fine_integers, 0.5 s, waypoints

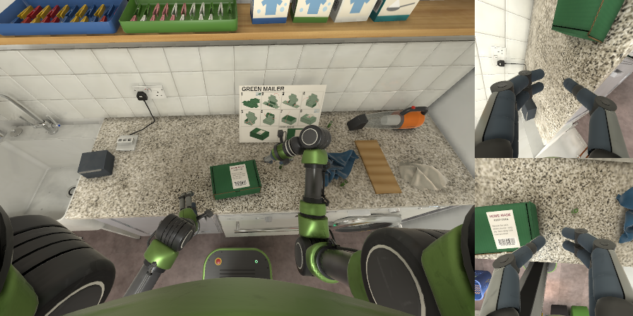R 491 -160 194, 25 4 -97, 18 -98 1, 25, tips 0 -22 145, 12 20 146, -12 21 147. L 329 177 169, 81 14 -57, -53 -27 -81, 30, tips 0 24 145, 12 -23 147, -12 -23 147. Base. Head 0 60. Camera 98 0 895, 50 0 -87, 0 -100 0
49136,-16021,19436,-30882,-2755,-3954,2523,0,-2170,14546,1152,2046,14637,-1151,2081,14651,32872,17705,16895,-19036,13332,-8527,2972,0,2372,14522,1151,-2302,14687,-1151,-2317,14697,0,0,0,-10,10456

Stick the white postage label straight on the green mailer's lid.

49139,-16010,19376,-30884,-2751,-3947,2531,0,-2194,14553,1152,2084,14675,-1152,2069,14697,32663,17632,16951,-19037,13329,-8534,2981,0,2351,14542,1151,-2312,14681,-1152,-2328,14691,-3,4,1,-17,10455
